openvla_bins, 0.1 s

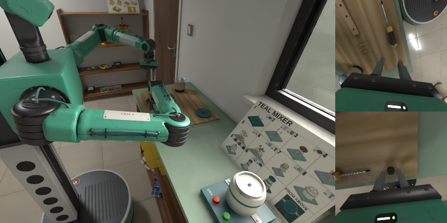R -66 42 1001, -3 82 57, 35 54 -76, 35. L -122 -229 1132, -3 82 57, -99 -10 10, 40. Base. Camera 647, 3 -82 -57

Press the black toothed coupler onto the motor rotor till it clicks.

127 132 131 128 128 128 82 128 128 128 128 128 128 93 128 128 128
